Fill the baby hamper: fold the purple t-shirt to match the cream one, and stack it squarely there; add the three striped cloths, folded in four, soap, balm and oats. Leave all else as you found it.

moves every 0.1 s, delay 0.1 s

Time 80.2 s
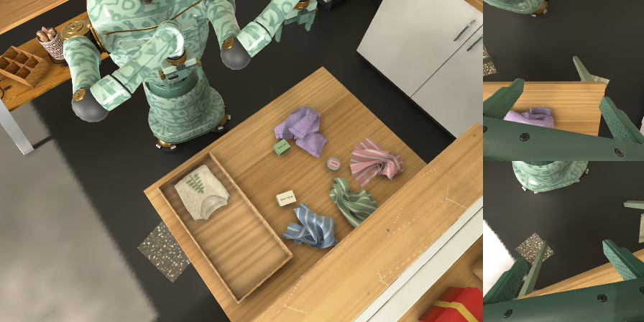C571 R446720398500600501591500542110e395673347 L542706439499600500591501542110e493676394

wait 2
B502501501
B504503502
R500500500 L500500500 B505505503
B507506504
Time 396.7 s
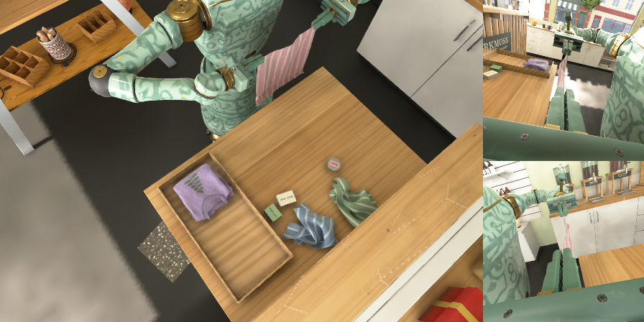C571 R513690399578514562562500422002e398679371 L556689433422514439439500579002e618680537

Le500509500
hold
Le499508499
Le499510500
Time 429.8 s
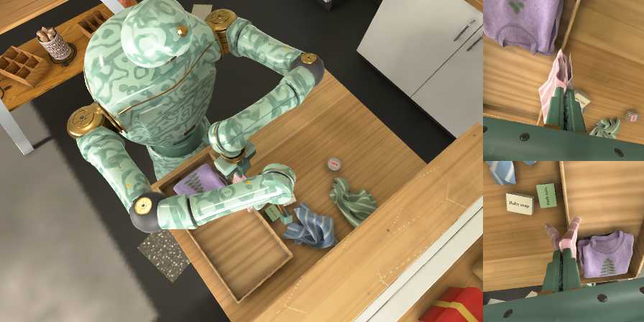C571 R511714295487598513428500431002e447666274 L496713311512599488572499569003e541664368

R489499476496503504500 L491499477496503504500
R484498465495503505500 L487499466495504505500
R482498459495503505500 L485498460494504505500
R480498456495503505500 L482498457494503506500
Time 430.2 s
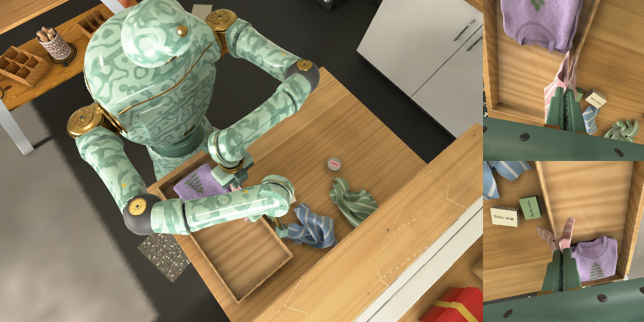C571 R506714284482598508426492434002e444664272 L492713300506598483575507566003e538666364

R477499456495503506500 L479498457494503506500
R475498459495503506500 L477498460494504505500e476511479
R472498463495503505500 L474499464494503505500
R470500468494502505500 L470501468494502506500
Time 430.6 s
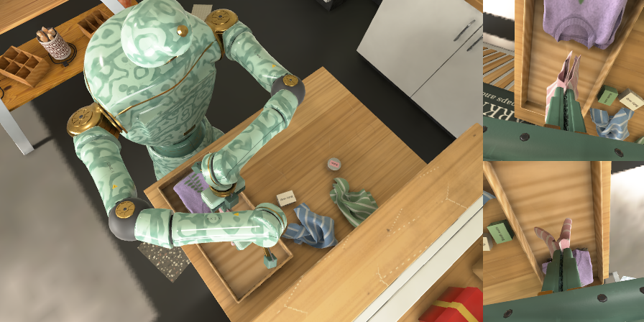C571 R496713265475597503423482438002e438660269 L483712283497597476577518562003e528669355

R467502472495501506500 L467502470494501506500
R465504473495500507500 L466504471494501506500
R464506472495500507500 L464505471494500506500
R466507473495500506500 L465507473494500506500
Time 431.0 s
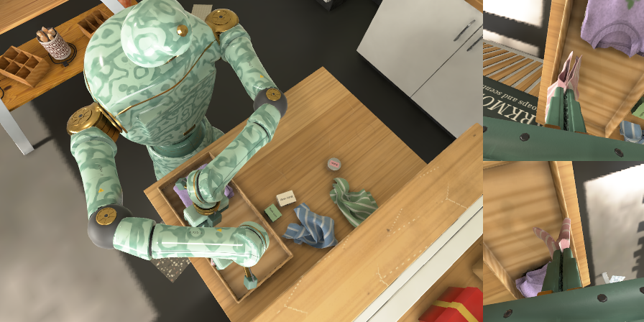C571 R482715253467594496425471441002e429658264 L469714270488595470575528559003e517673348

R469507476495500506500 L468507475494500506500
R476505482496500506500 L475505481494500505500
R483503487496500505500 L480503487495501505500e489492497
R489502491497500504500 L487502491496500504500e495472501
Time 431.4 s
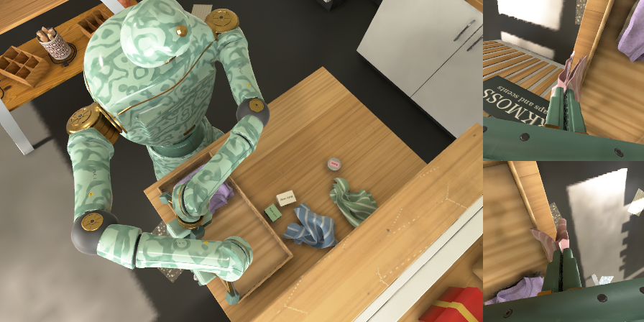C571 R470718243459591490427461443002e422657262 L457717260481591463573538557003e505678343

R494500496 L495500495e498476502
R498500499499500501500
L501499500500500501500
hold
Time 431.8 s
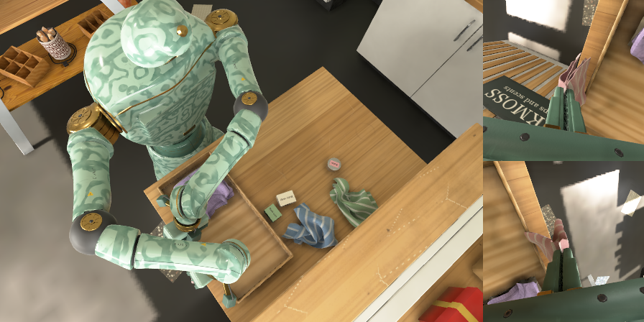C571 R468718241456589488429458444002e421657261 L455717258478589461571542556003e503670343

hold
hold
R500499501
hold
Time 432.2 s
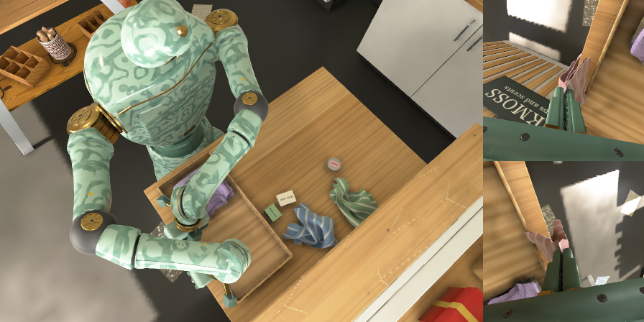C571 R468718241456589488429458444002e421657261 L455717258478589461571542556003e503670343

hold
hold
hold
hold
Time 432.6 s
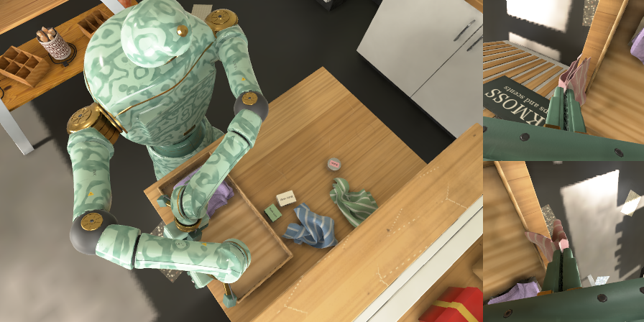C571 R468718241456589488429458444002e421657261 L455717258478589461571542556003e503670343

hold
hold
hold
hold
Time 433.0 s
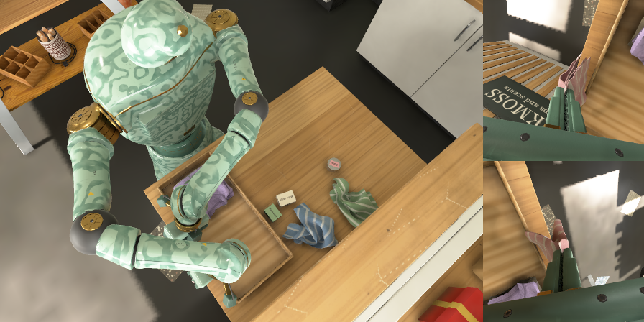C571 R468718241456589488429458444002e421657261 L455717258478589461571542556003e503670343

R494501496497500503500 L497500498498500502500e501498500
R489503493495500506500 Le501497501
R491502495
R496500498
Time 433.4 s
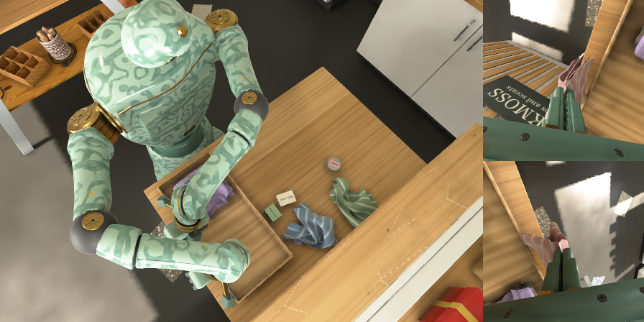C571 R465719239452586484431452446002e422657261 L454717258477588459570544556003e504669343

hold
hold
hold
hold
